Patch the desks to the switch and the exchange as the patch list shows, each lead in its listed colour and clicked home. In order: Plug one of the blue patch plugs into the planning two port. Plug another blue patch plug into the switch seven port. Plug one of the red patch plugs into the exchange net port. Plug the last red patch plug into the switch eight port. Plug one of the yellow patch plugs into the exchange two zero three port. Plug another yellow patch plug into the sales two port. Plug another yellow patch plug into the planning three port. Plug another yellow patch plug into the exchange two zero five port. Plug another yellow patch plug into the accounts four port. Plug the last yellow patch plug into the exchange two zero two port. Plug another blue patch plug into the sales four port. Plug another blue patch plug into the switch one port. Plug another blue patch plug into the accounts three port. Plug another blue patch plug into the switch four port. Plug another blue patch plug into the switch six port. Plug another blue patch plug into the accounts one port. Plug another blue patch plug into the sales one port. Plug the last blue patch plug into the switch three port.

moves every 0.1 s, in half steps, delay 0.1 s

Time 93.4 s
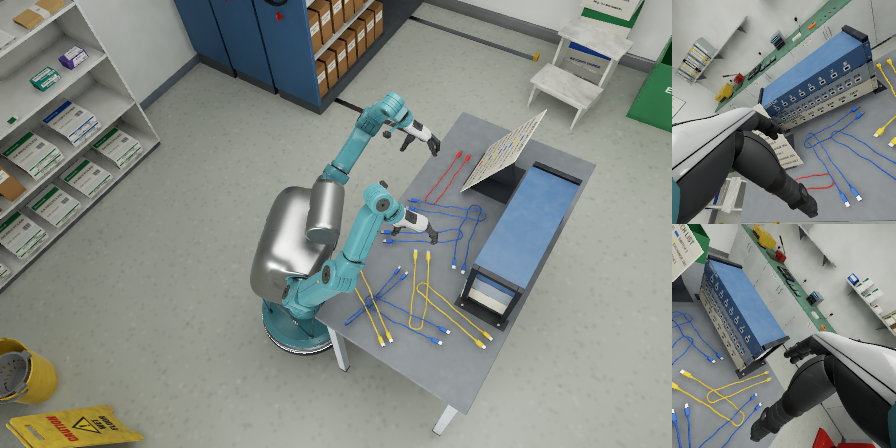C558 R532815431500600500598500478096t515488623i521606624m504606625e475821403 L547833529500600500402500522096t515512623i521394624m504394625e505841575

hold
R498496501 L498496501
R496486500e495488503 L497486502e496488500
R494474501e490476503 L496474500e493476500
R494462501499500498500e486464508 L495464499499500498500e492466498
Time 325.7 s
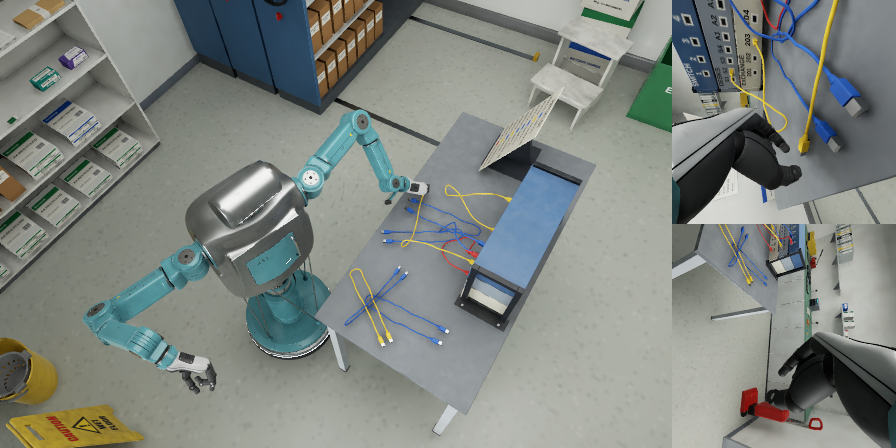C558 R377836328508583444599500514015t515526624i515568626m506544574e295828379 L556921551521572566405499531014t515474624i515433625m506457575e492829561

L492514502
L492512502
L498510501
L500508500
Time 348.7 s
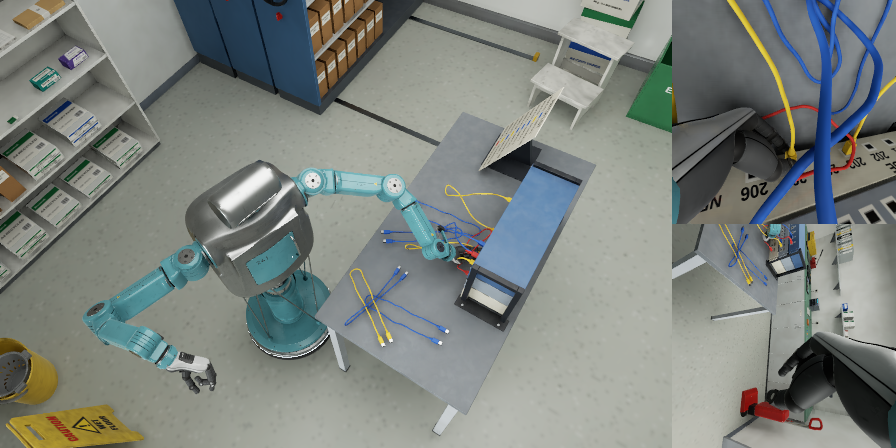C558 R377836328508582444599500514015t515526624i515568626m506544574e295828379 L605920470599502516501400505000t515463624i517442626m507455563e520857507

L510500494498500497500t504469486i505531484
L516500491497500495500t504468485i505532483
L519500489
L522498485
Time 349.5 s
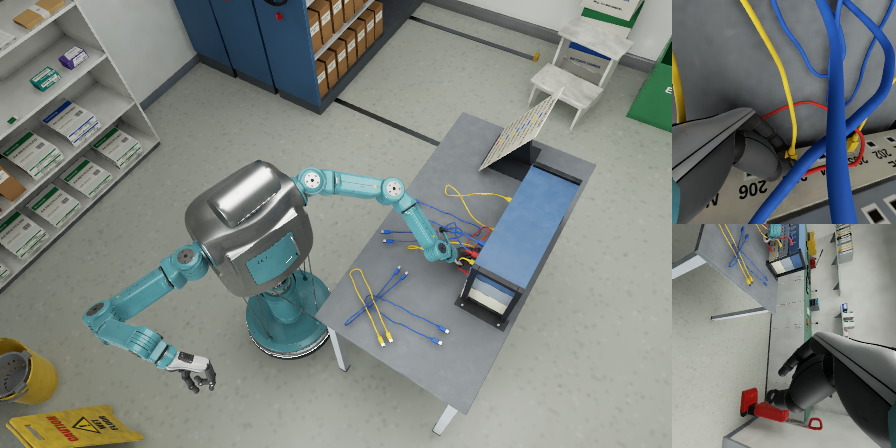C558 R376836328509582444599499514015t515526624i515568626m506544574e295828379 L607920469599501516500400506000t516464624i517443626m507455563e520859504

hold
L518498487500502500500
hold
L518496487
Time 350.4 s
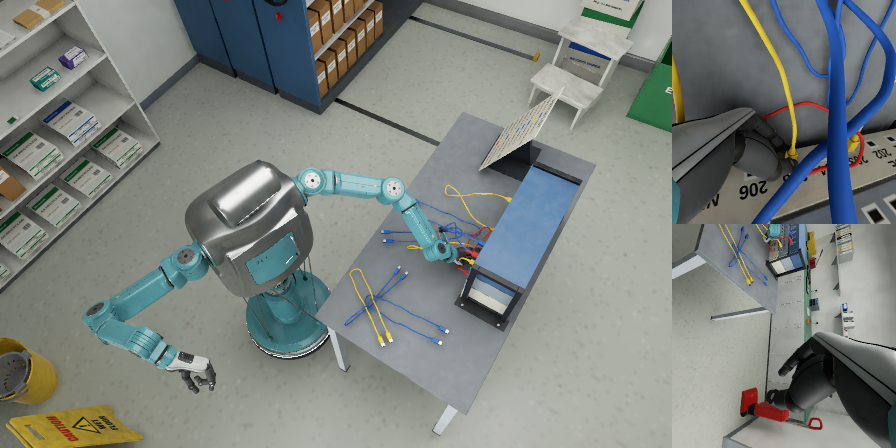C558 R377836328508582444599500514015t515526624i515568626m506544574e295828379 L606920469599500515499400506000t516464625i516442626m507456564e520859505

Lt500510500i499490500m499501507
L501498497t499511500i498490500m499500506
Li499491500m500500504
L501500497t500503500i500497500m500500505
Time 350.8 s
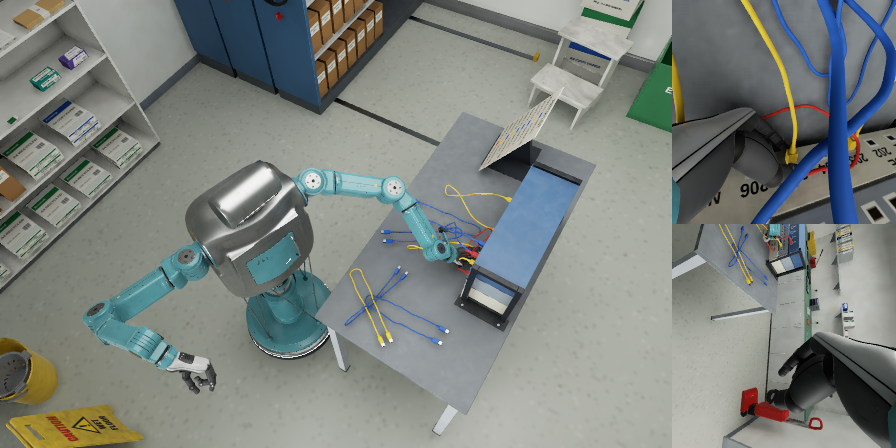C558 R377836328508583444599500514015t515526624i515568626m506544574e295828379 L606920468599499515498400506014t515474624i515432625m506456571e520858505

L497500495m500499506
L483498498i500501500m500500506
L467498507m500499504
L456496512
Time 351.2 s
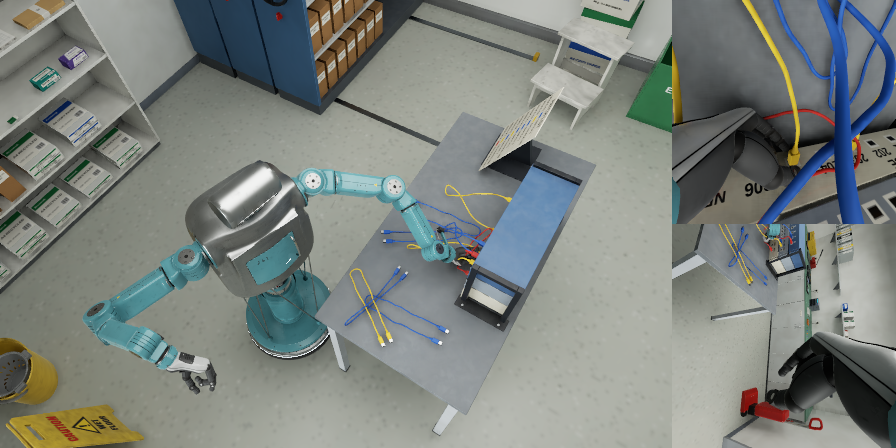C558 R377836328508583444599500514015t515526624i515568626m506544574e295828379 L603920469599500515499400506015t515474624i516432625m506456578e520858508

L450494513m500500501
L442494512
L440494512
L439494510m500500498
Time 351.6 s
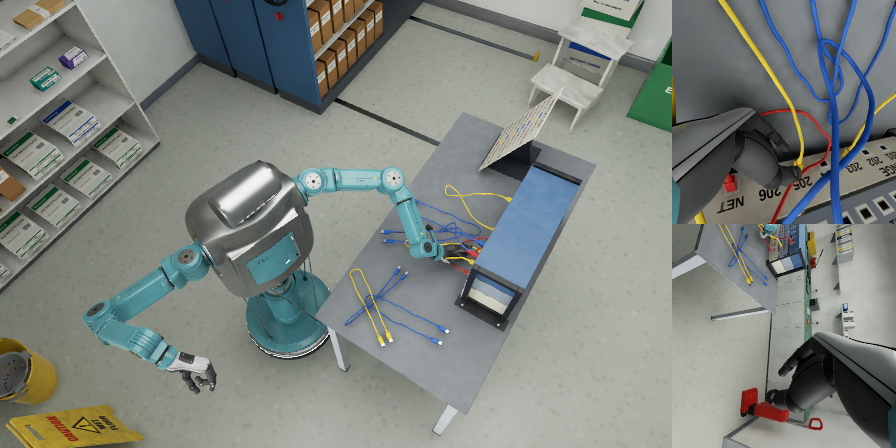C558 R377836328508583444599500514015t515526624i515568626m506544574e295828379 L591918471599500515499400506015t515474624i515432625m506456579e519855516

L438494508m500500497
L438492508m500500497
L438492508m500500498
L438488505m500500498
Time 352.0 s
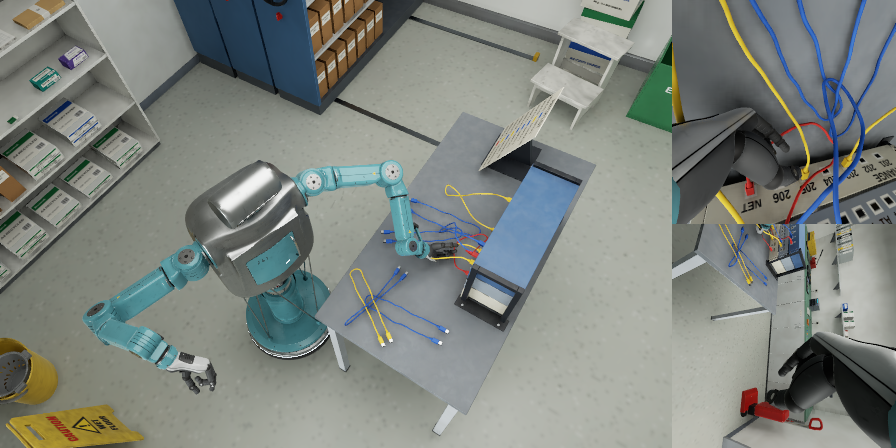C558 R377836328508583444599500514015t515526624i515568626m506544574e295828379 L578917473599500515499400506015t515474624i515432625m506456576e518853521

L440484504
L444476502
L447470500502500499500
L451462498
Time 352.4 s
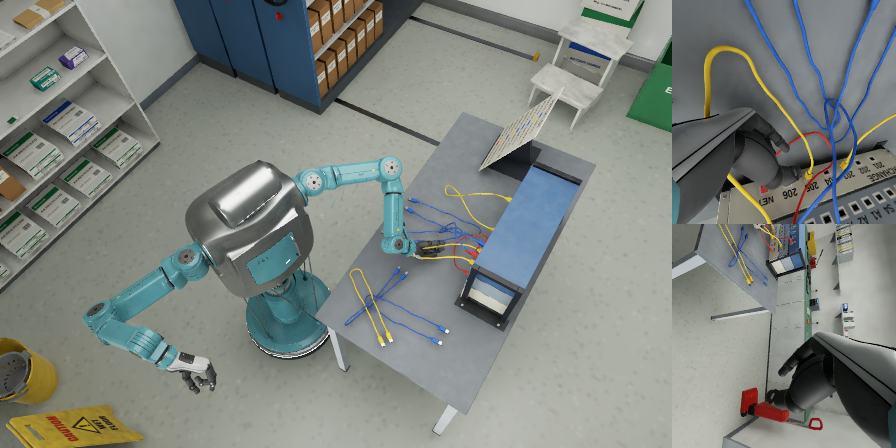C558 R377836328508582444599500514015t515526624i515568626m506544574e295828379 L565912473599499515499400506015t515474624i515432625m506456574e518851525

L452458497
L452450493497498502500
L452442488491498505500
L456434484483500510500
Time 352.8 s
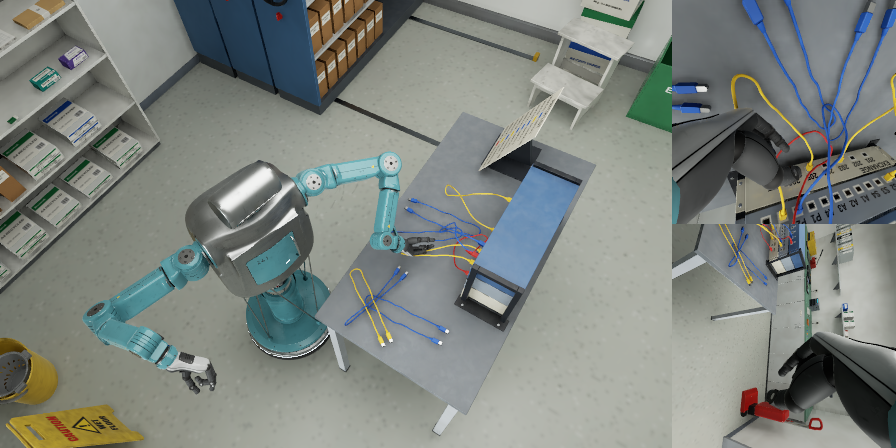C558 R377836328508583444599500514015t515526624i515568626m506544574e295828379 L555901472599502515500400509015t515474624i515432625m506456574e518848527

L460432479475500517500
L468438477471498521500
L477446476471498521500
L484454477472500519500
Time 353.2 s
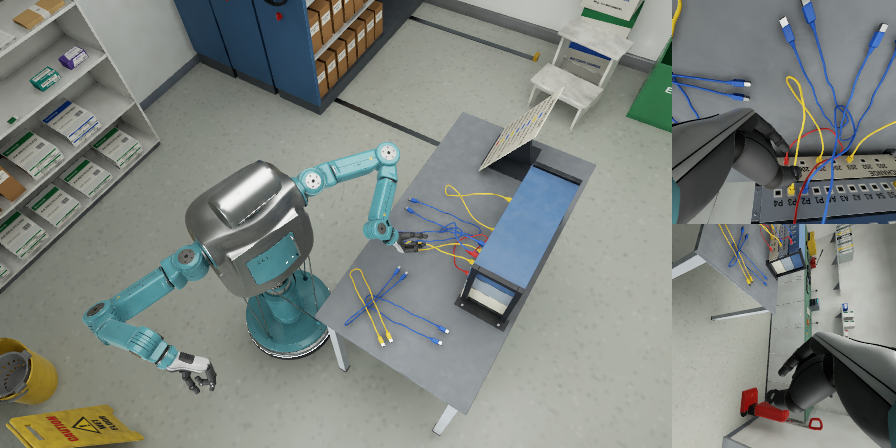C558 R377836328508582444599500514015t515526624i515568626m506544574e295828379 L548889467597518514514405528015t515474624i515432625m506456574e517841532

L488458479473500518500
L491464480477500516500
L495470482482500513500
L496482489488500507500
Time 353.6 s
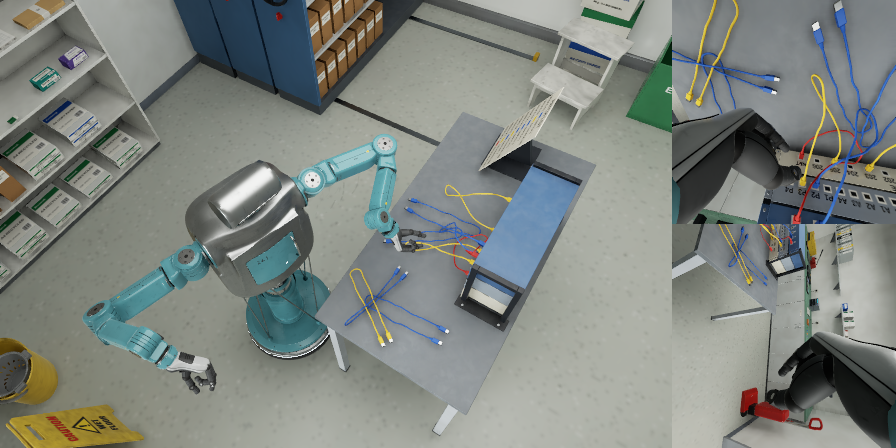C558 R377836328508582444599500514015t515526624i515568626m506544574e295828379 L545882463594532510525413543015t515474624i515432625m506456574e515836535

hold
L500498500
hold
L501500497
L493506483496504500500
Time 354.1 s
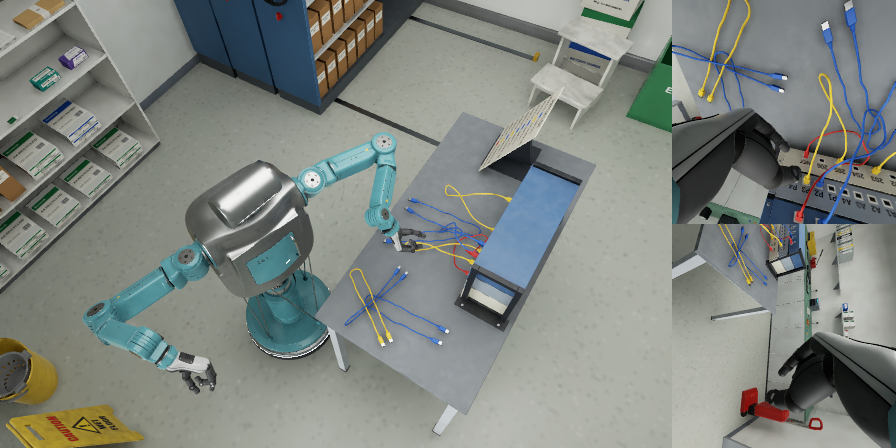C558 R377836328508583444599500514015t515526624i515568626m506544574e295828379 L545881462594533509525415545015t515474624i515432625m506456574e515836536

L483514466489508502500
L476518454484512504500
L473518449478516506500
L470520444474520508500
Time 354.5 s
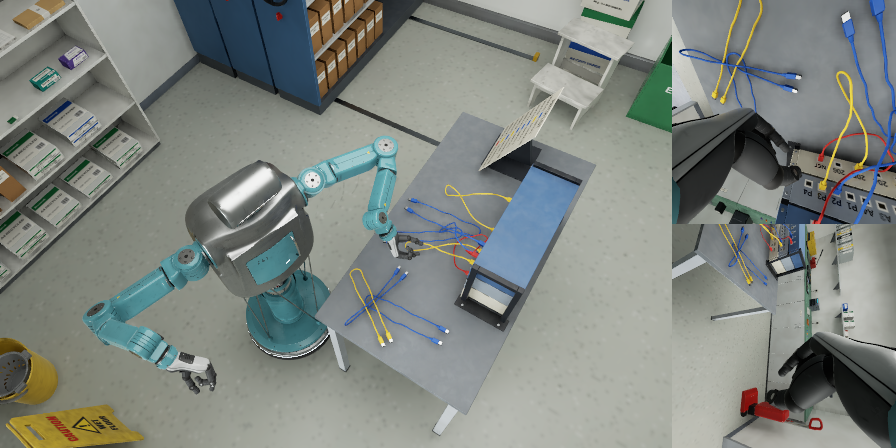C558 R377836328508583444599500514015t515526624i515568626m506544574e295828379 L540884453593535498531421552015t515474624i515432625m506456574e516838533

L468522436474522510500
L468524433474522515500e505508485
L468524433475522517500e505508485
L469522435476522518500e505510485
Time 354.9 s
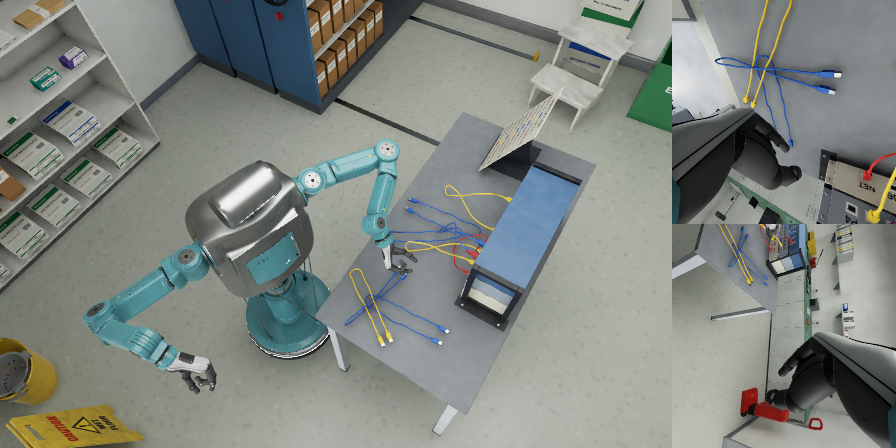C558 R377836328508583444599500514015t515526624i515568626m506544574e295828379 L533889438588542476547435560015t515474624i515432625m506456574e517840531

L469522437477522520500
L471520438478522522500
L471520438482522524500
L472522440484522525500
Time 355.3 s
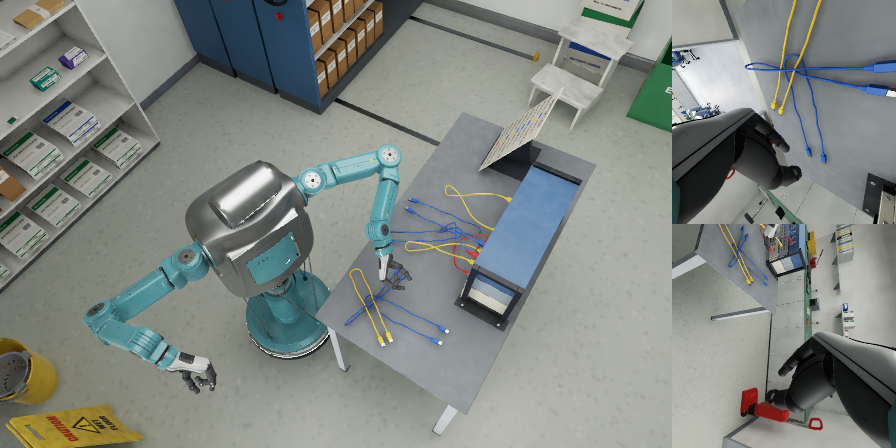C558 R377836328508583444599500514015t515526624i515568626m506544574e295828379 L527894424575550457565454560015t515474624i515432625m506456574e519844526

L471522438487522526500
L470522436489522529500
L471522434491520528500
L474526434494520529500
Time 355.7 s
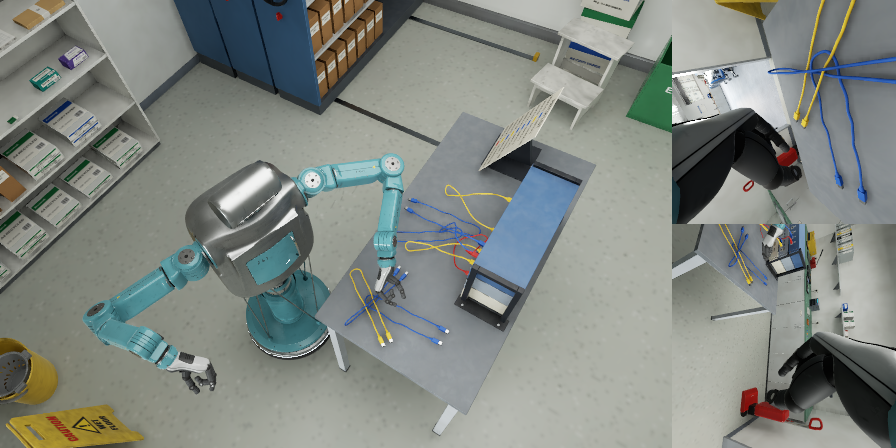C558 R377836328508582444599500514015t515526624i515568626m506544574e295828379 L520899410556559442581473552015t515474624i515432625m506456574e521848518

L474528439496522530500
L477532444498520529500
L480534449501518525500
L483542459501516522500
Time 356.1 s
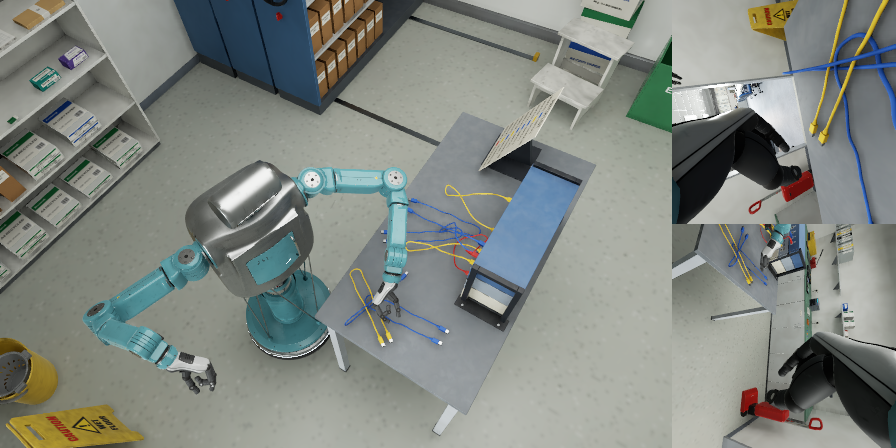C558 R377836328508582444599500514015t515526624i515568626m506544574e295828379 L514906398534568435591491540015t515474624i515432625m506456574e521854505

L486544467502514520500
L489550481503510512500
L494546490
L497530495
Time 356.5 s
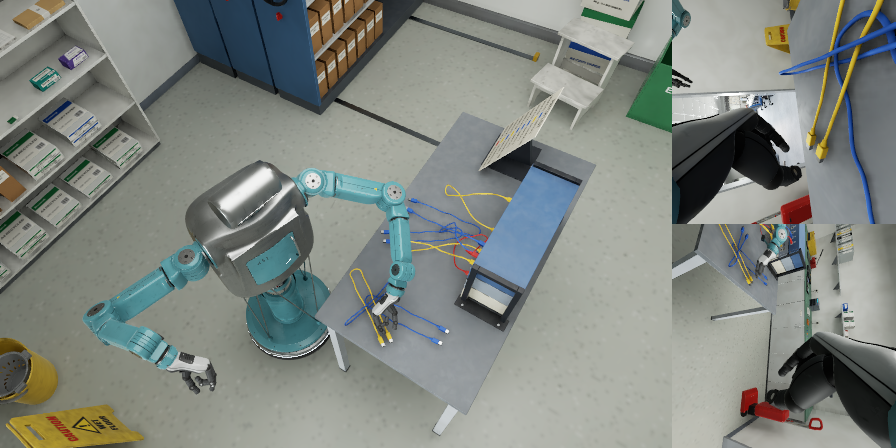C558 R377836328508583444599500514015t515526624i515568626m506544574e295828379 L511916393523571434595500532015t515474624i515432625m506456574e519862498

L499510498
hold
hold
hold
L500516500501496502500
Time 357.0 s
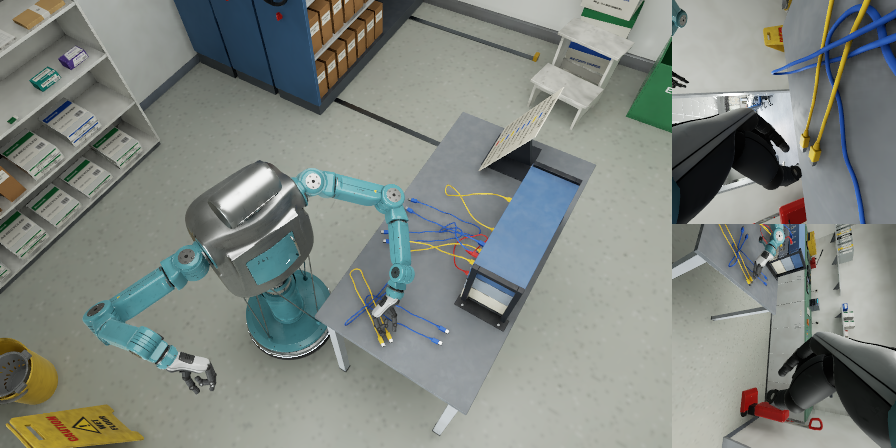C558 R377836328508583444599500514015t515526624i515568626m506544574e295828379 L511918392523571434594500533015t515474624i515432625m506456574e518862498

L500534500504494502500e496506493
L500540500503496501500
L500534500
L498528501
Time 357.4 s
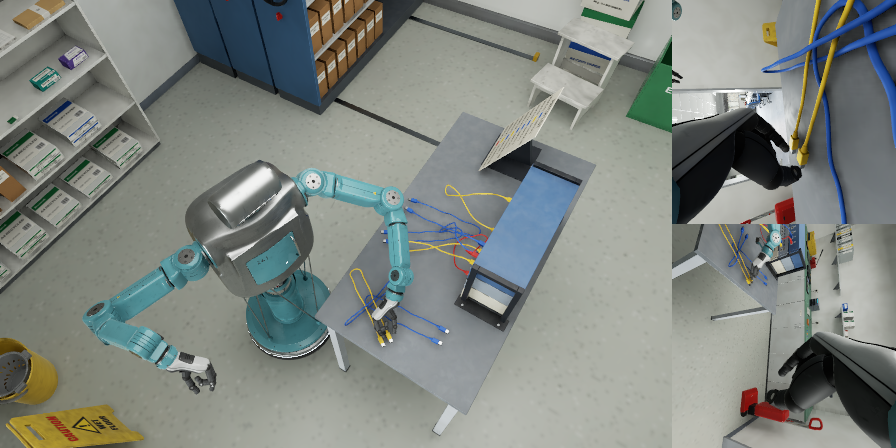C558 R377836328508583444599500514015t515526624i515568626m506544574e295828379 L511925392524572435594500535015t515474624i515432625m506456574e517865496

L500522500
hold
L500506500
hold
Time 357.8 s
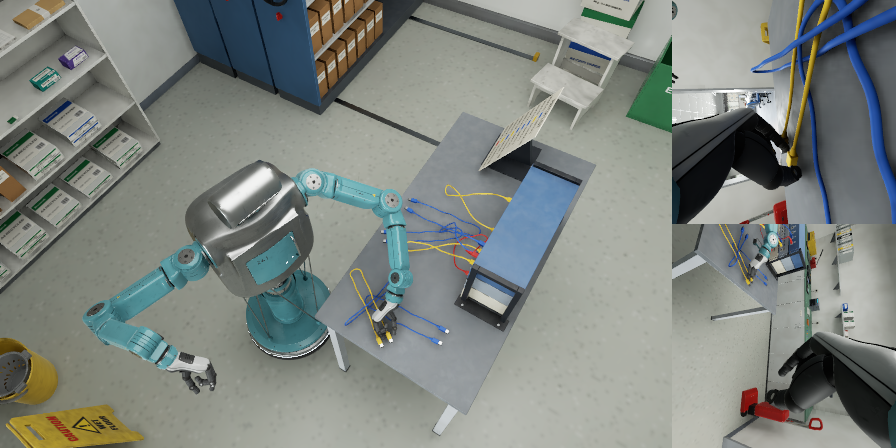C558 R377836328508582444599500514015t515526624i515568626m506544574e295828379 L511928392524572435594500535015t515474624i515433625m506456574e516867496

hold
hold
hold
L500500500
hold
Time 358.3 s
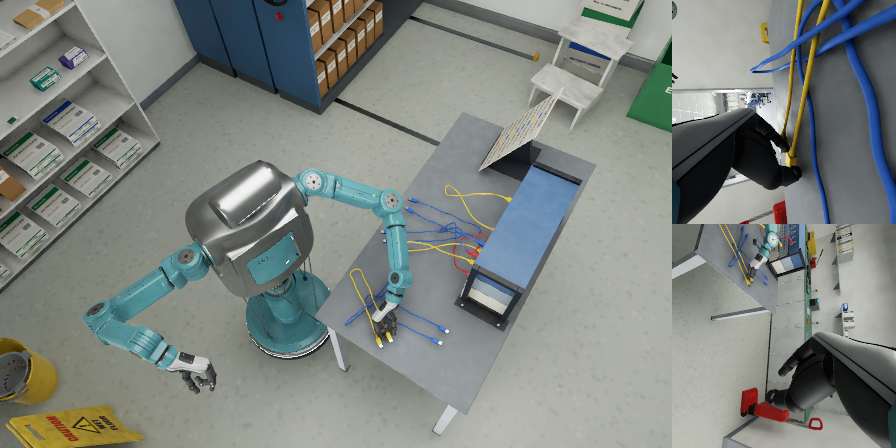C558 R377836328508583444599500514015t515526624i515568626m506544574e295828379 L511928392524572435594500535015t515474624i515433625m506456574e516867496

Lt500499500i500501500
Lt500496500i500504500
hold
Lt500496500i500504500
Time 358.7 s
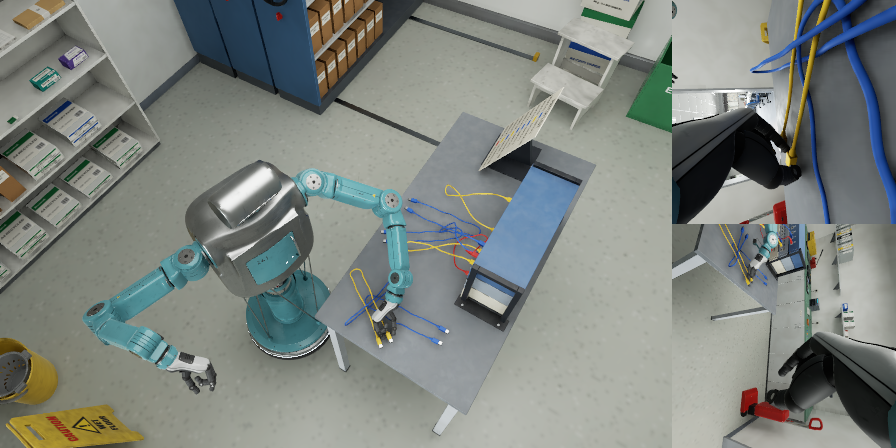C558 R377836328508583444599500514015t515526624i515568626m506544574e295828379 L511928392524572435594500535011t515471624i516436625m506456574e516867496

Lt500496500i500505500
Lt500496500
Lt500496500i500505500
Lt500496500i501505500
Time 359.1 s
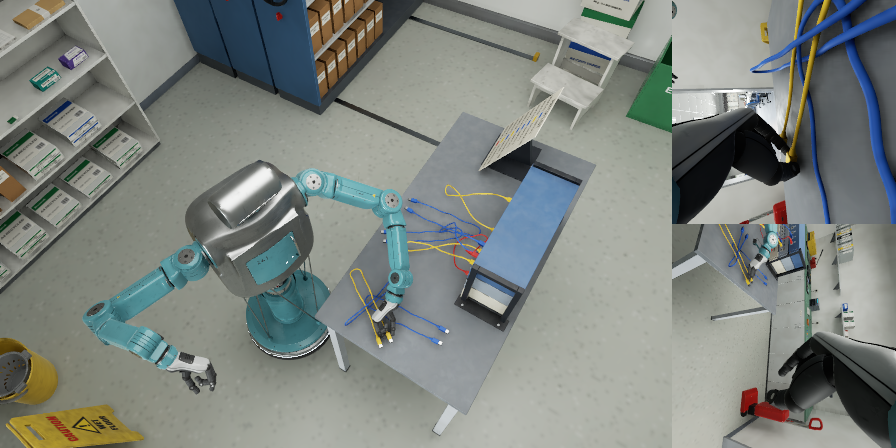C558 R377836328508583444599500514015t515526624i515568626m506544574e295828379 L511928392525572435594500535005t515468624i515440626m506456574e516867496

Lt500493498i501508498m500500499
Lt501483494i503518493m500500497
Lt503473488i505526487
Lm500500497
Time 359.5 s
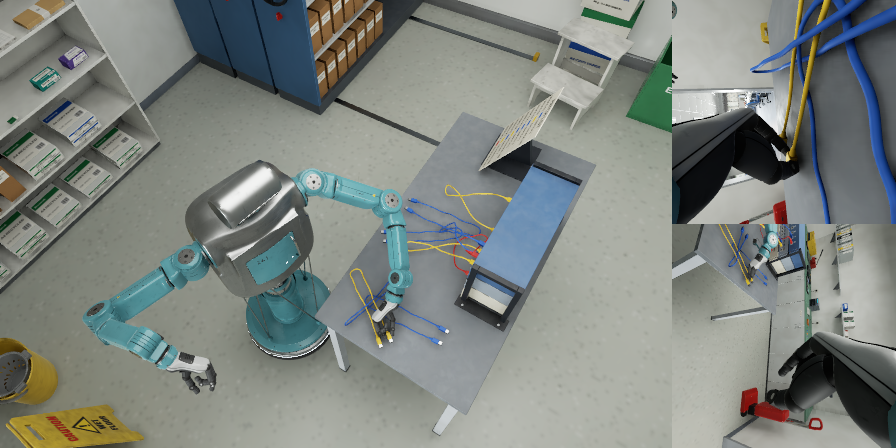C558 R377836328508583444599500514015t515526624i515568626m506544574e295828379 L511928392525572435594500535002t515466624i516442625m506456572e516867496

Lt503472488i505527487m500500497
Lm500500497
Lm500500497
hold
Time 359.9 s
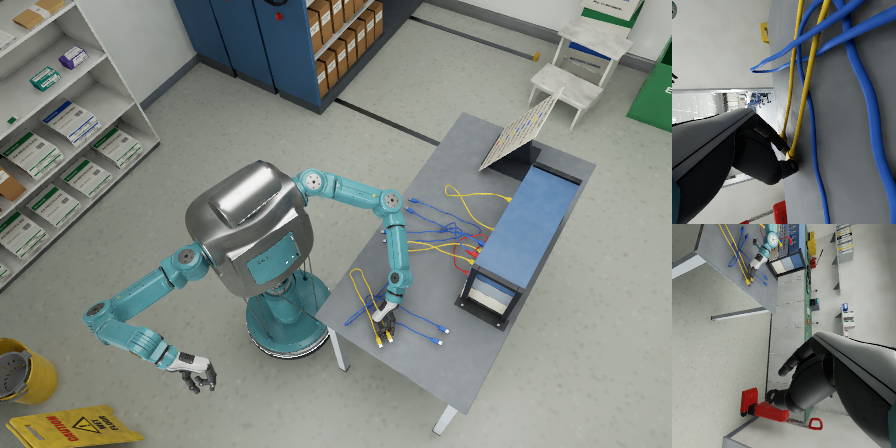C558 R377836328508583444599500514015t515526624i515568626m506544574e295828379 L511928392525572435594500535001t515465624i517442625m506456569e516867496

Lt504473489m500500497
hold
hold
L502484499m500500497
L502464499
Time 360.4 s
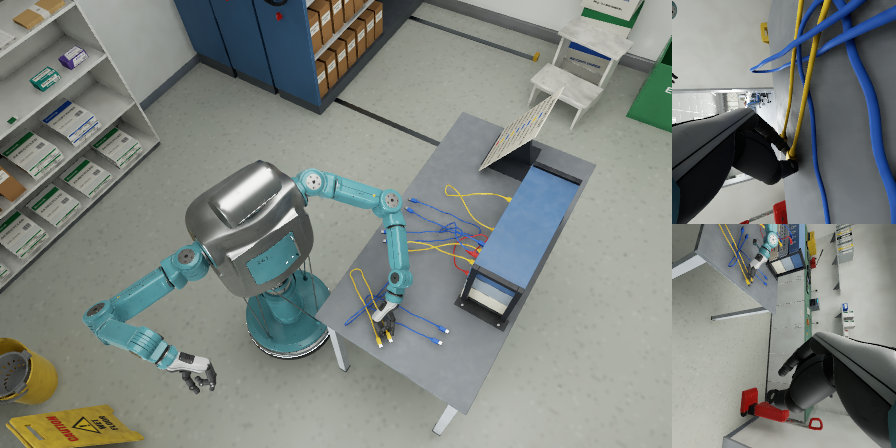C558 R377836328508583444599500514015t515526624i515568626m506544574e295828379 L511928392524572435594500535001t515465624i517442625m506456566e516866496

L502448499
L500442500
L500440500e516464507
L499442498500502500500
